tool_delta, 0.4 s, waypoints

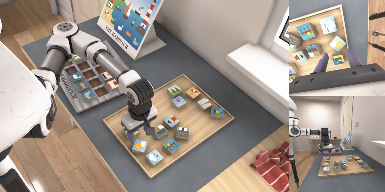R 3 908 593, -1 100 0, -80 -1 -60, 55. Base. Camera 982, 2 76 64, 100 -3 0

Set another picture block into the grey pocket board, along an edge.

R580495515500501498500
